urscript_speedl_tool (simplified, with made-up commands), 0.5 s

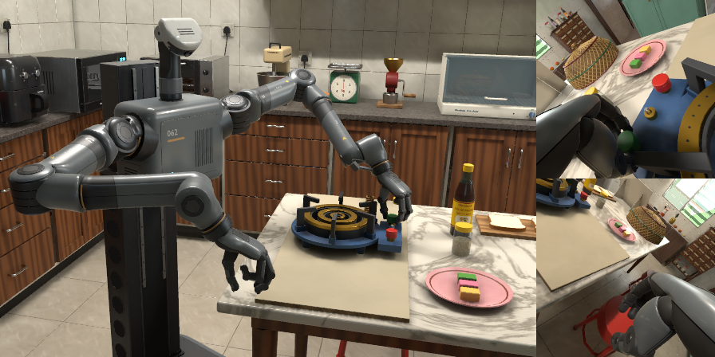R -33 558 1061, 0 100 0, 100 0 8, 30, tips 17 23 123, 26 70 125, 6 70 124, -13 40 66. L 388 604 1592, 0 100 0, -74 0 67, 28, tips 14 -23 123, 26 -69 125, 6 -66 124, -14 -43 57. Base. Camera 681, 1 29 96, 100 -2 0

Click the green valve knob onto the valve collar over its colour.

right: speedl(in_tool([-0.001, -0.003, -0.001, 0.00, 0.00, 0.00]), a=5)
right: rq_move(173)
right: set_thumb([0.000, 0.000, 0.000])
right: set_index([0.000, 0.000, 0.000])
right: set_middle([0.000, 0.000, 0.000])
right: set_ring([0.000, 0.000, 0.000])
left: speedl(in_tool([0.002, -0.001, 0.000, 0.00, 0.00, 0.00]), a=5)
left: rq_move(232)
left: set_thumb([0.006, -0.026, 0.000])
left: set_index([-0.001, 0.021, -0.001])
left: set_middle([0.000, 0.015, 0.002])
left: set_ring([0.000, 0.004, 0.016])
set_base([0.000, 0.000, 0.002])
